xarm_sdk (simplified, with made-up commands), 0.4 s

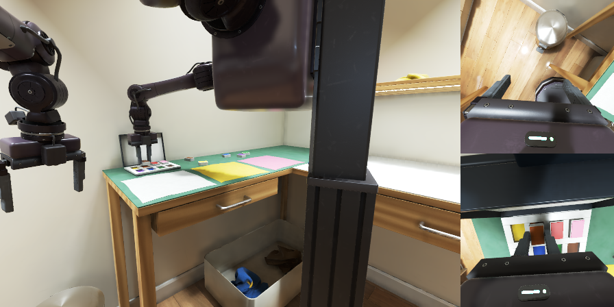R 648 -166 841, 5 -6 -100, -35 -93 3, 30. L 434 281 872, 18 0 -98, 0 -100 0, 110. Base. Camera -92 490 1031, 43 -89 -17, -90 -44 0
right.set_servo_cartesian([648.4, -166.1, 840.8, 178.1, -3.9, -20.7])
right.set_gripper_position(229)
left.set_servo_cartesian([434.0, 280.6, 871.6, 180.0, -10.1, -0.1])
left.set_gripper_position(850)
base.move(0.0, 0.0, 0.0)

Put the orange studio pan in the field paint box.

right.set_servo_cartesian([649.9, -166.2, 833.4, 175.2, -3.6, -20.5])
right.set_gripper_position(187)
left.set_servo_cartesian([434.1, 280.8, 871.5, 180.1, -10.1, -0.1])
base.move(0.1, 0.0, 0.0)
